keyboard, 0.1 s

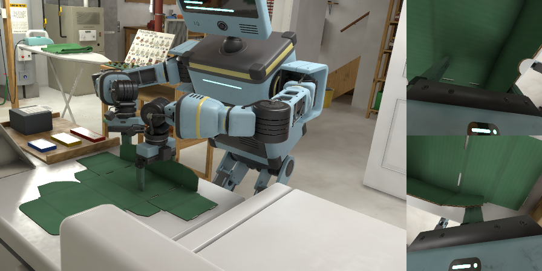R -221 493 1197, 7 98 -21, -97 11 20, 0. L -105 501 1028, 1 100 3, 64 -3 77, 107. Base. Camera 517, 2 33 94, 100 -7 0

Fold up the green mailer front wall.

R> a2 s12 i2 e4
